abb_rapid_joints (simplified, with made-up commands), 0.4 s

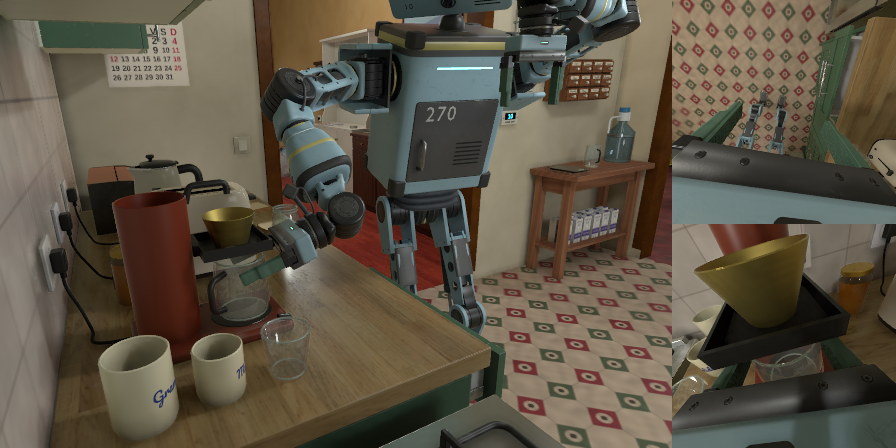R joints 98 55 -129 76 -148 88 -45, 474 -659 920, 8 -95 -31, -100 -8 0, 89. L joints 125 4 -91 82 -69 94 -102, 430 -45 1178, 0 0 -100, 0 -100 0, 110. Torso joints 491. Camera 1194 -714 1215, -91 29 -30, 31 95 -3
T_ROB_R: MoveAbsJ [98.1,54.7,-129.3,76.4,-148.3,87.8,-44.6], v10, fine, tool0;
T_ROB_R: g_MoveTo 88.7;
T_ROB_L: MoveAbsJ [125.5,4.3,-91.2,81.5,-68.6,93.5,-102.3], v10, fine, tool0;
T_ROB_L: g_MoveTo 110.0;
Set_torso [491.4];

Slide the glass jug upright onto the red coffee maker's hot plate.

T_ROB_R: MoveAbsJ [98.2,54.7,-129.3,76.4,-148.0,87.7,-45.0], v10, fine, tool0;
T_ROB_R: g_MoveTo 107.2;
T_ROB_L: MoveAbsJ [125.6,4.4,-91.2,81.6,-68.6,93.6,-102.3], v10, fine, tool0;
